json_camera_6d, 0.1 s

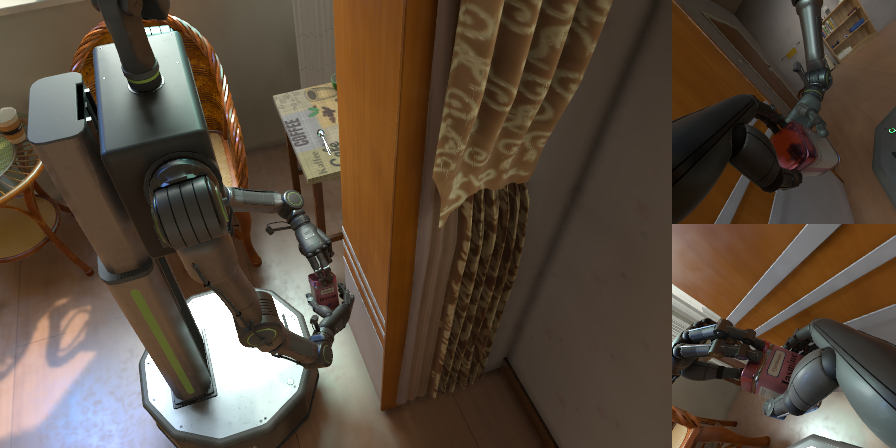R -33 218 1763, -38 -52 77, 93 -21 31, 90, tips 18 3 148, 25 109 149, 5 111 149, -15 113 145, -33 113 127. L -46 160 1759, 36 86 37, -36 -24 90, 75, tips 18 -11 148, 29 -104 149, 8 -104 149, -12 -51 67, -26 -50 60. Camera 1950, -4 -65 -76
{"right": {"position": [-0.033, 0.218, 1.763], "rotation": [0.000, -0.827, -0.562, 0.926, -0.213, 0.313], "gripper": 0.090, "thumb": [0.018, 0.003, 0.148], "index": [0.025, 0.109, 0.149], "middle": [0.005, 0.111, 0.149], "ring": [-0.015, 0.113, 0.145], "little": [-0.033, 0.113, 0.127]}, "left": {"position": [-0.046, 0.160, 1.759], "rotation": [-0.864, 0.452, -0.223, -0.357, -0.236, 0.904], "gripper": 0.075, "thumb": [0.018, -0.011, 0.148], "index": [0.029, -0.104, 0.149], "middle": [0.008, -0.104, 0.149], "ring": [-0.012, -0.051, 0.067], "little": [-0.026, -0.050, 0.060]}}

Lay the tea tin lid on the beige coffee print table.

{"right": {"position": [-0.036, 0.217, 1.767], "rotation": [0.000, -0.832, -0.555, 0.926, -0.210, 0.315], "gripper": 0.094, "thumb": [0.018, -0.001, 0.148], "index": [0.025, 0.111, 0.149], "middle": [0.005, 0.111, 0.149], "ring": [-0.015, 0.112, 0.145], "little": [-0.033, 0.113, 0.128]}, "left": {"position": [-0.046, 0.160, 1.759], "rotation": [-0.864, 0.452, -0.223, -0.357, -0.235, 0.904], "gripper": 0.060, "thumb": [0.021, -0.055, 0.138], "index": [0.027, -0.082, 0.147], "middle": [0.007, -0.081, 0.145], "ring": [-0.012, -0.051, 0.066], "little": [-0.026, -0.050, 0.060]}}
